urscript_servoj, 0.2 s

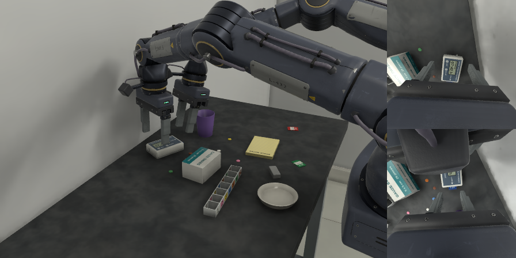R joints -10 79 20 42 -31 61 -46, 653 43 62, 6 24 -97, 96 -27 -1, 42. L joints -2 76 15 37 -39 73 -83, 677 136 66, 0 4 -100, 98 -20 0, 84. Torso joints 534. Camera 1 771 527, 58 -69 -44, -77 -64 -2
servoj([-0.1663, 1.3850, 0.3519, 0.7350, -0.5365, 1.0576, -0.8065]) # right
rq_move(157) # right
servoj([-0.0262, 1.3345, 0.2681, 0.6458, -0.6836, 1.2800, -1.4430]) # left
rq_move(60) # left
set_torso([0.534])

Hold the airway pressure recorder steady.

servoj([-0.1613, 1.4073, 0.3607, 0.7089, -0.5378, 1.0526, -0.8468]) # right
servoj([-0.0292, 1.3615, 0.2725, 0.6064, -0.6877, 1.2884, -1.4930]) # left
